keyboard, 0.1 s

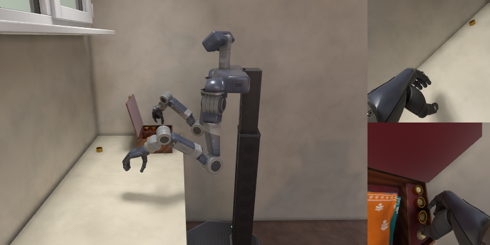R -178 596 1965, 17 96 21, -77 0 63, 28, tips 15 17 124, 15 77 126, 6 43 74, -10 40 66, -21 39 59. L -234 611 1240, -17 98 3, 97 18 -15, 49, tips 15 -15 125, 21 -79 125, 4 -79 125, -13 -80 121, -28 -82 109. Base. Camera 1542, 0 29 96, 100 0 0

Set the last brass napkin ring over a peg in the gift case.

R> s1 x1 L> x1
